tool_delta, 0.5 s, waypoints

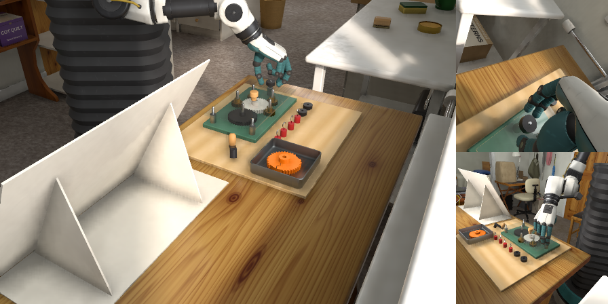R 120 487 1084, 0 100 0, 100 0 -4, 33, tips 15 23 124, 24 71 126, 6 70 125, -10 40 66, -21 40 59. Base. Camera 550, 0 56 83, 100 -1 0

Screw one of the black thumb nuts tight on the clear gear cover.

R499499500500500502488t500506500i500492500m500493500r500500500l500500500 B500500500
